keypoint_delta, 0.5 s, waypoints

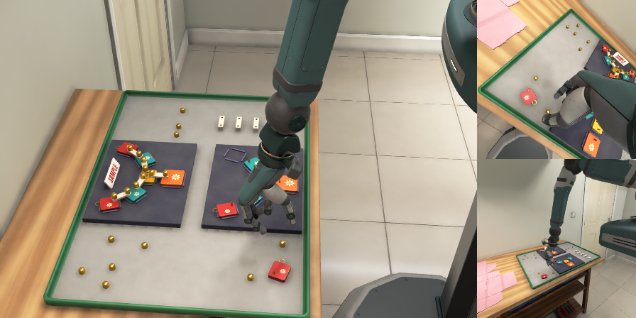R 62 862 804, 43 89 -15, -90 44 7, 27, tips 15 18 125, 15 76 126, 7 43 74. Base. Camera 945, -1 66 75, 100 1 0

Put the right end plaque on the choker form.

R550500430409539595424509541t500500500i500500500m500500500 B500500500
